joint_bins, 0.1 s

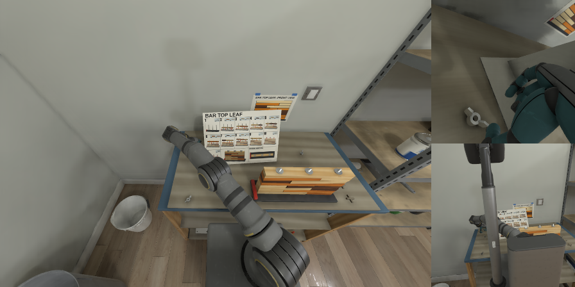R joints -38 71 4 35 -41 79 103, 571 285 77, 1 0 -100, 60 -80 0, 26, tips 13 13 90, 13 66 91, 5 37 62. Torso joints 591. Base. Head 0 47. Camera 20 160 713, 68 0 -73, 0 -100 0

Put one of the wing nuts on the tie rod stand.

128 128 128 128 128 128 128 82 128 128 128 128 128 128 128 128 128 128 128 128 128 128 128
